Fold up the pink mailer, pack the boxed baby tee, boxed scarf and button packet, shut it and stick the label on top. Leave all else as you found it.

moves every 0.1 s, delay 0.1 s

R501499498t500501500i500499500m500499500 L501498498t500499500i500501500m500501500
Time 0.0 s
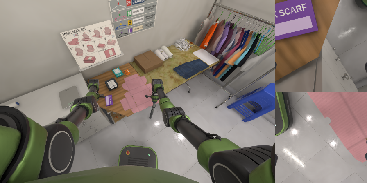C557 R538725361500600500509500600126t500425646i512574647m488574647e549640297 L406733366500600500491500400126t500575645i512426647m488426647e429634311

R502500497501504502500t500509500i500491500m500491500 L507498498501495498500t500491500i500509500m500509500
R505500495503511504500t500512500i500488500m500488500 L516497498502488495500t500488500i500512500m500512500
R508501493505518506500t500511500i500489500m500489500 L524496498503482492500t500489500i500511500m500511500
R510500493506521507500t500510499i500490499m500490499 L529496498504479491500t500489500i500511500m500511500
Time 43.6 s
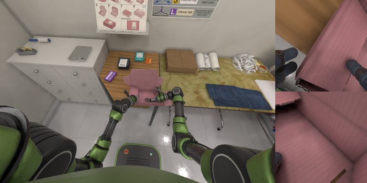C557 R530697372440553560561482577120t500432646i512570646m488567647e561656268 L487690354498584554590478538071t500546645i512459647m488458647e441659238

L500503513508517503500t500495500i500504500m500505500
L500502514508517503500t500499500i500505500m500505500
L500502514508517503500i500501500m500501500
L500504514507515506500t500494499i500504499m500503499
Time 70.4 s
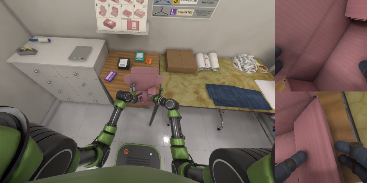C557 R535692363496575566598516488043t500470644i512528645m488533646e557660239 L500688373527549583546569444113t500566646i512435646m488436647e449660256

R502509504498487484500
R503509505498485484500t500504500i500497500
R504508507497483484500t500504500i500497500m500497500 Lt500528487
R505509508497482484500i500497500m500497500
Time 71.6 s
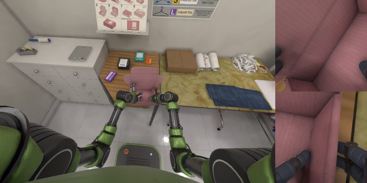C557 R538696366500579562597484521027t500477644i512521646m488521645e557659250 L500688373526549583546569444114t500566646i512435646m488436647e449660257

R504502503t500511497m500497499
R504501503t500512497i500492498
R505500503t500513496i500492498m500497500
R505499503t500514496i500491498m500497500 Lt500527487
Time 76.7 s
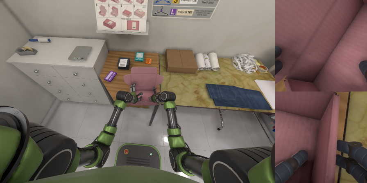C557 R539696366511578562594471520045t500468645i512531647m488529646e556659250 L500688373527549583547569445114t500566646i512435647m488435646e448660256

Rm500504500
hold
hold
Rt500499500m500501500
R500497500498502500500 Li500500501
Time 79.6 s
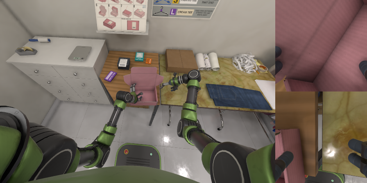C557 R564680377467593517594533501080t500450646i512547647m488548647e572646288 L500688373527549583547569444114t500566646i512435647m488435646e448660256

R511503537491497516500 Lt500524490
R500503538491496512500 Lt500521492i500499500
R486501531493497508500 Lt500503499i500503500m500504501
R472499521495498505500 Lt500494501i500507501m500507502
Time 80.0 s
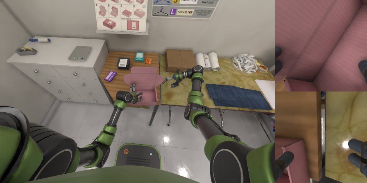C557 R566681390451587506587549500080t500451645i512547647m488548647e580629306 L500688372527550583546568444112t500564647i512435647m488436646e448660256

R469498503499500501500 Lt500489502i500511502m500511503
R480497484503502499500 Lt500506498i500498500m500497500
R491496469507504497500 Lt500513497i500495499
R494494460511506495500 Lt500519495i500493498
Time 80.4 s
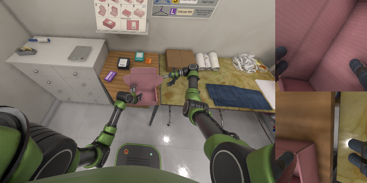C557 R559680387451587507587549500080t500451645i512547647m488548647e575635300 L500690371527550582545569443099t500554648i512438648m488438648e448660255

R488492461514507494500 Lt500520495
R479491466516508493500 Lt500521494i500496499m500498499
R473491475517508493500 Lt500523493i500494499m500497499
R471492486517507493500 Lt500525492
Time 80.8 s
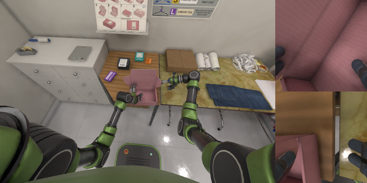C557 R554677376460588527591542499077t500454646i512547647m488548647e568650280 L500689372526549583545570444101t500556648i512439647m488437647e448660255

R472493497516506492500t500496500 Lt500526492i500492499m500496499
R473494506515505492500 Lt500527491i500493498m500497499
R475495512515505491500t500495500 Lt500527491i500493498
R477496517516505491500 Lt500528490m500501500
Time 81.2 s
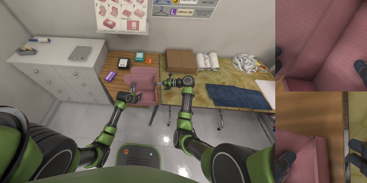C557 R545675377471584545594533499076t500454646i512547647m488548647e562655270 L500689373526549583545570445109t500559647i512433646m488434646e448660255

R482496516514504492500t500493500 Lt500529489i500498499
R489498511 Lt500530489i500503501
Rt500495499 Lt500530488i500504501
Lt500531488
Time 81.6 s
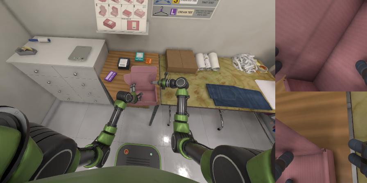C557 R541674381478580556596526500081t500449646i512547647m488548647e560656268 L500689373526549583545570445111t500561646i512433646m488435646e448660256

Lt500531487
Rt500499500 Lt500532487
Lt500533486
Rt500500501
R500500498500500499500
R501500488501500492500t500501500
R501499475502500484500
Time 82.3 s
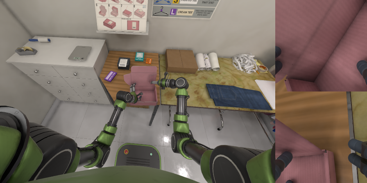C557 R541674381478580556597526500082t500448646i512547647m488548647e560656267 L500688373526549584545570445111t500563646i512434646m488435646e448660256

R502499465502500478500t500502500
R502498461503501477500 Lt500533486
R502501456503501480500t500501500
R502505451504501485500 L500509494t500534484i500498500m500498500
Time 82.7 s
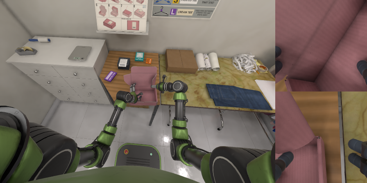C557 R542673370498581558600503500080t500450646i512547647m488548647e557659255 L500688373526548584546570445111t500563646i512435647m488435646e448660256

R502511443505500493500 L500491492t500534484
R502516438506500501500 L499471490498500502500t500515494i500504500m500505500
R502523436507500505500 L496463488496495500500t500498500m500505500
R501530441507500506500 L493463489495489497500t500480506m500505500
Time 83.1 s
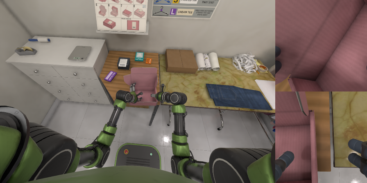C557 R543677351504578563600495500080t500451645i512547647m488548647e556659230 L499683371525551582545569444126t500583639i512436647m488436647e448660255

R500544459505500505500 L489473488493483495500t500484505i500505500m500504500
R500554480 L487481487491481493500t500490502i500503500
R500545495 L487487487490480492500t500497501i500501500m500501500
L487490487490480491500t500485502i500509501m500510501
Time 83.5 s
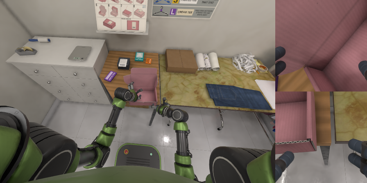C557 R543692339500574567600500500080t500451645i512547647m488548647e554656216 L495674367513556582559562448105t500563645i512441647m488441646e448660255

R500508500 L487493484491480490500t500496500i500501500m500501500
L486494481492481489500t500491501i500507501m500507501
L485499477493482487500t500504499i500497499m500496499
L485503474494483485500
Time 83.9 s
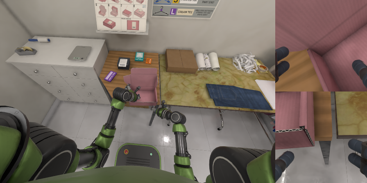C557 R543696339500574567600501500080t500451645i512547647m488548647e554656215 L491672361502564577577548457092t500555646i512446647m488446647e446660250

L485508472495483484500
L486509471496483484500m500498500
L486511471496483483500i500499500
L485511470496483483500
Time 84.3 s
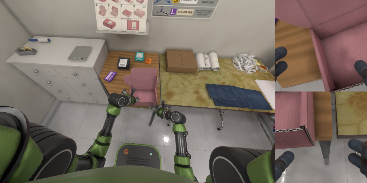C557 R543696339500574567600501500080t500451645i512547647m488548647e554656215 L486675352499568573591531472100t500559646i512443646m488442646e442659238

L485511470496483483500
L486511471496484484500
L487516474496485485500
L489524478496486486500
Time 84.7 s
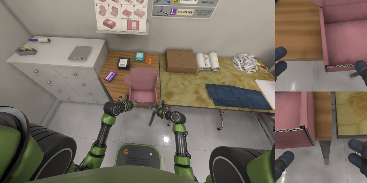C557 R543696339500574567600501500080t500451645i512547647m488548647e554656216 L481678343500572569599511490100t500559645i512442646m488442647e438656225

L492540487
R500500502 L495551497499495495500
R499500510 L497542512
R498500521 L498524524
